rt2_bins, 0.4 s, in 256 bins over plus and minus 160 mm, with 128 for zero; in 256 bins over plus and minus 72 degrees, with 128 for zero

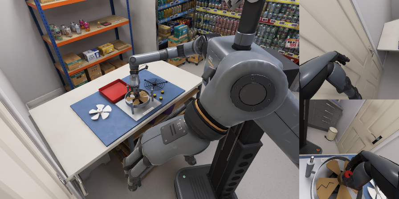R 460 -442 133, 0 0 -100, 19 98 0, 21, tips 18 25 123, 25 62 124, 6 65 124, -14 42 57. L 428 416 615, 0 0 -100, -100 0 0, 96, tips 17 13 122, 29 -106 123, 6 -107 125, -18 -107 121. Base. Camera 459 602 946, -6 -76 -65, -99 12 -5

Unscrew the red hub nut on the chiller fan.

0 127 126 128 128 128 205 237 128 128 128 128 128 128 128 128 128 128 128 128 128 128 128 128 128 128 0 128 128 128 128 128 128 128 128 128 128 128 128 128 128 128
